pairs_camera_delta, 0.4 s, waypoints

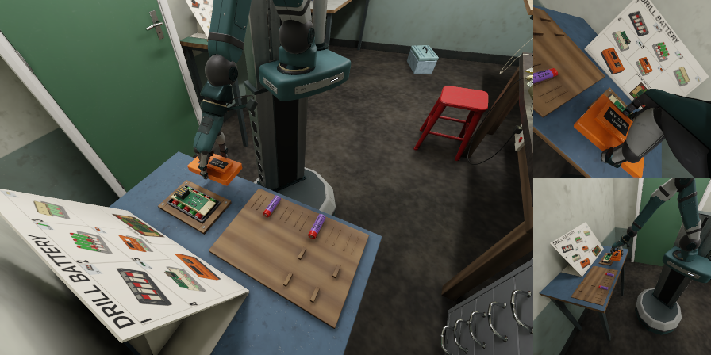R -141 -34 652, 4 67 74, -49 66 -57, 47, tips 15 4 124, 15 89 125, 6 45 62. Base. Camera 522, -8 -69 -72

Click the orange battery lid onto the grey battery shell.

position x=-58 y=+65 z=-29 rotation rx=+0.1 ry=+1.8 rz=+1.4 grip=-15 thumb thumb_x=+1 thumb_y=+20 thumb_z=-1 index index_x=+1 index_y=-20 index_z=-1 middle middle_x=+0 middle_y=+0 middle_z=+0 | base forward=+0 left=+0 turn_left=+0.0
